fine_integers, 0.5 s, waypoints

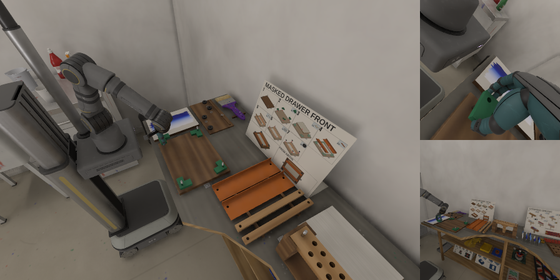R 289 -140 74, 0 0 -100, -1 100 0, 48, tips 13 9 104, 18 69 105, 3 70 105. Base. Camera 232 -836 703, 29 65 -71, 89 -45 -5
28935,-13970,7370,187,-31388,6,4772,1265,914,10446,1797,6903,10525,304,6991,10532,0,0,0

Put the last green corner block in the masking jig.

28919,-13886,5743,283,-31387,-45,3320,1378,2897,10146,1751,5458,10333,318,6306,10433,20,35,-3
